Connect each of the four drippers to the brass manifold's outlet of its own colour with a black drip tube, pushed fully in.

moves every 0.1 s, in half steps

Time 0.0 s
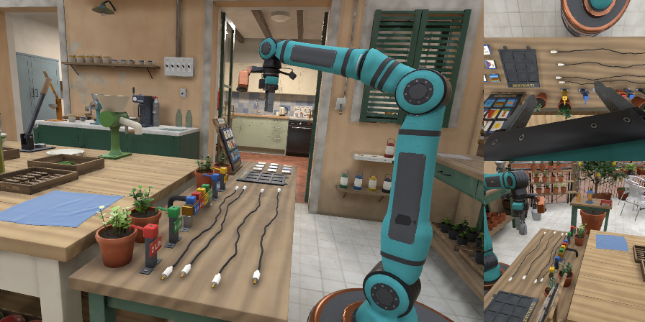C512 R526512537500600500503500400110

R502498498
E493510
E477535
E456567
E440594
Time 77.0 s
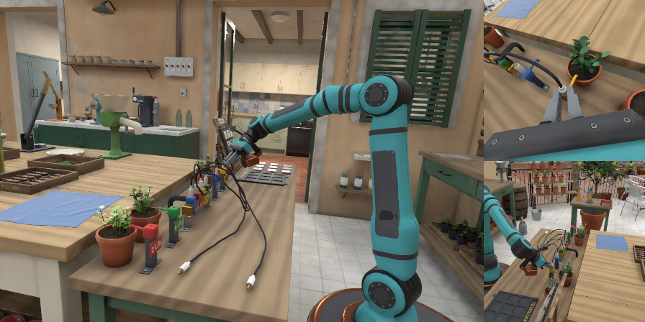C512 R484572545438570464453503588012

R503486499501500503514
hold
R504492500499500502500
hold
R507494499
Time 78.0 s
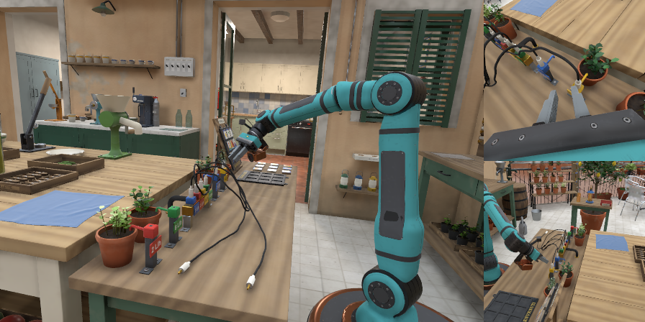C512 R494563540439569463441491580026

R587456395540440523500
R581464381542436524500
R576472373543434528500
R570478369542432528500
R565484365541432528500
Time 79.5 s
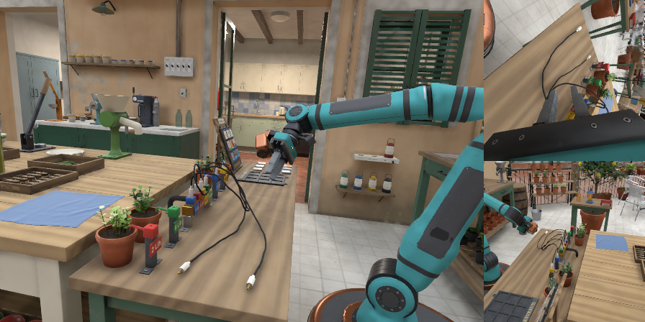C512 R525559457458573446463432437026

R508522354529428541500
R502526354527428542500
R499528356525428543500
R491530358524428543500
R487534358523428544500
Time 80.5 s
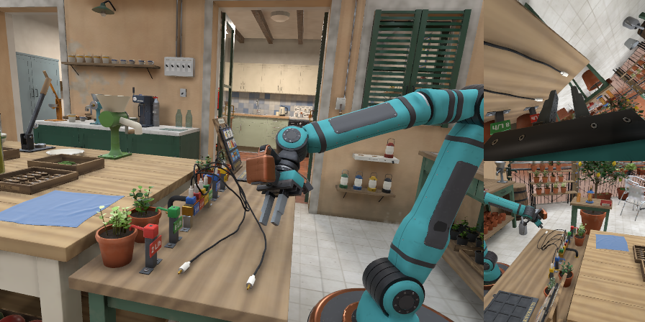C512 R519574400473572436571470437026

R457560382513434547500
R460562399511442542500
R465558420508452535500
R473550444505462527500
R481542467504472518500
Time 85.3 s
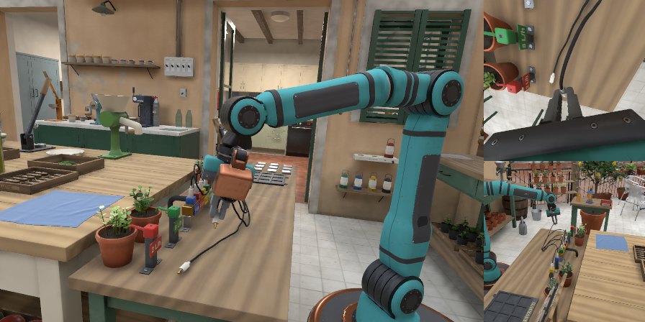C512 R488568398480598494596521520012

R444472543547480512500
R445474546547480510500
R444478546545480510500
R445480547545478510500
R445484547546478510500
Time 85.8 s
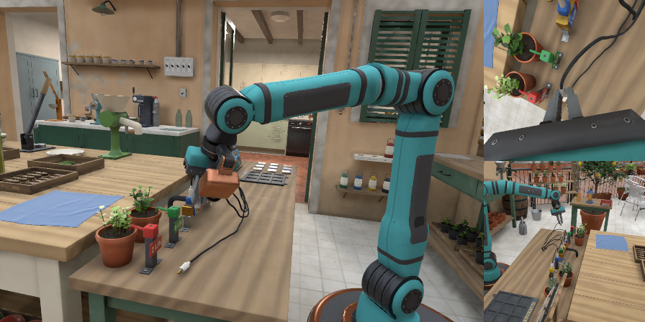C512 R476563407472593522590518540012

R445488548546478510500
R446492549546478512500
R449496547544478511500
R454502545540480511500
R459506540535484509500
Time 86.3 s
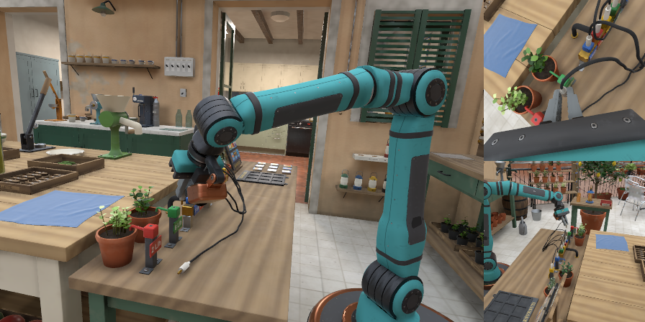C512 R465563416461581544581508558012

R468508534530486507500
R475508526524488505500
R484506518518492504500
R491504514513494503500
R496502507
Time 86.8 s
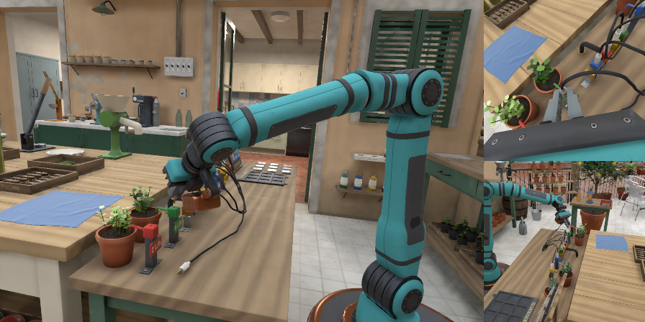C512 R460565422454571553576501565012

hold
hold
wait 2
R502502504
R503508505
R503514505502500501500
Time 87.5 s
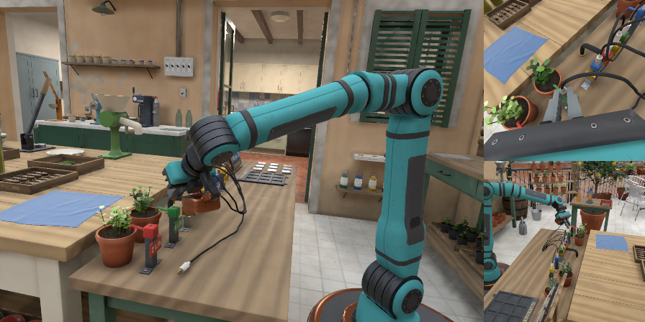C512 R459565422453570554576500565012

R502518504
R502518501
R502520501
R502526501
R502536501
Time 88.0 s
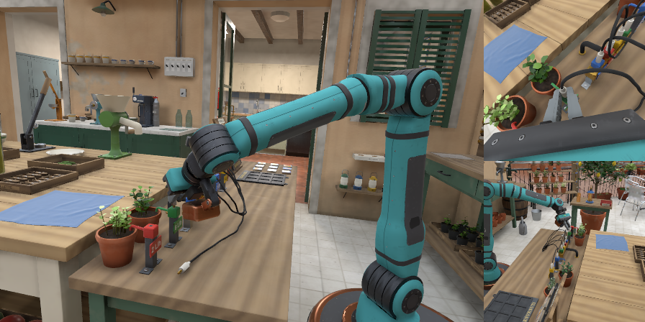C512 R459569422452569555576500565012

R502542501
R502546501
R502540501
R502538501
R502526501
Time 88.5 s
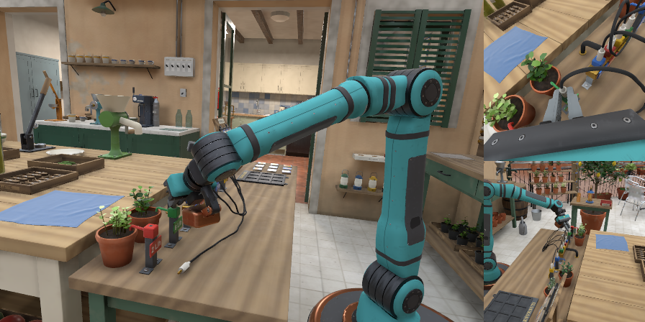C512 R459571422450566556576501565012

R503510503
R502500501
R503490503
R503488503
hold
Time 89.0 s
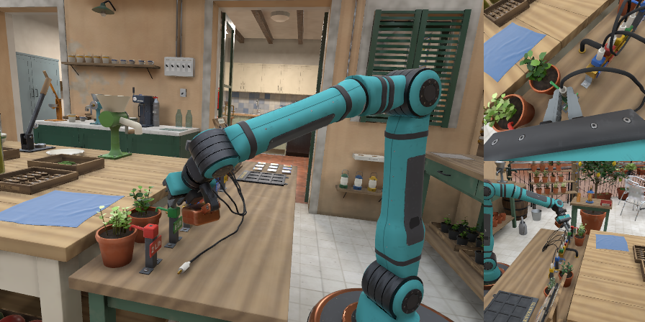C512 R459571422453569555576500565012

hold
hold
R502488501500500503514
hold
hold
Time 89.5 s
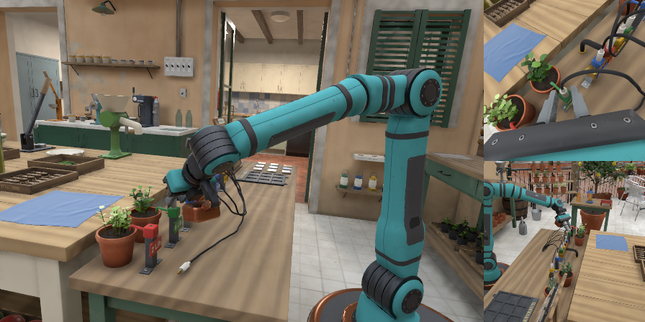C512 R459570422453569554576501565026

R502500501
R505494497
R512484489498502499500
R520474480491504498500
R525466471483510496500
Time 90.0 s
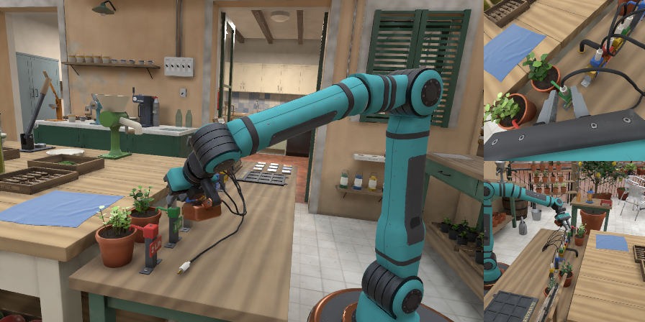C512 R461568421454570554576501565026

R527464468473514495500
R526468469464518493500
R524476470461520492500
R523480470459520492500
R522484469457520492500
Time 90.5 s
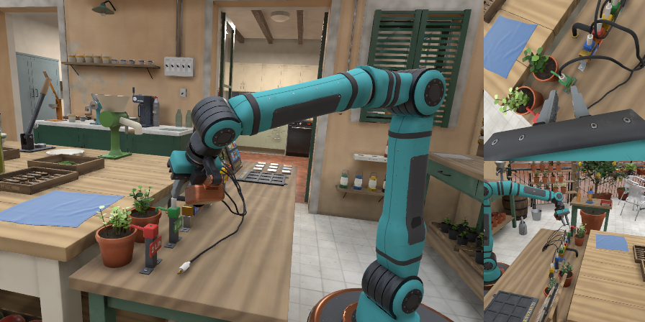C512 R465563414463583541584511554026

R520486465457520493500
R519492465456522492500
R517498464456522492500
R516506463458522490500
R515512465458520492500
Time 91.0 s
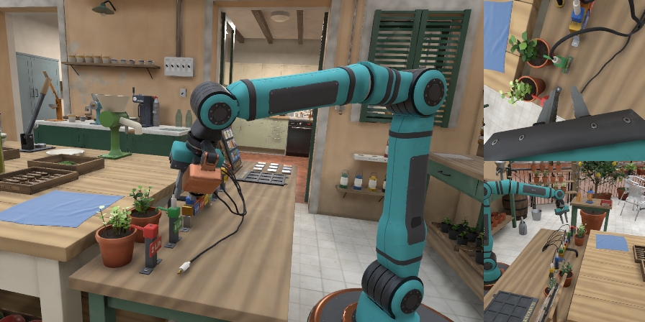C512 R469562407472594519591520535026

R514516465456520491503
R512520466456520491500
R510524467457522491500
R508528469457522491500
R508532471456520493500
